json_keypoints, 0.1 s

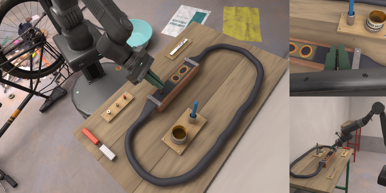R 671 114 908, 67 38 -64, 49 -87 0, 4. Camera 995 -108 1462, -48 23 -84, 57 82 -11
{"arm": {"points": [591.1, 68.0, 985.0, 665.6, 123.8, 908.4, 677.2, 103.3, 908.3]}}

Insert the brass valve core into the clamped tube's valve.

{"arm": {"points": [591.0, 68.2, 979.3, 666.4, 122.4, 902.7, 676.2, 105.0, 902.6]}}
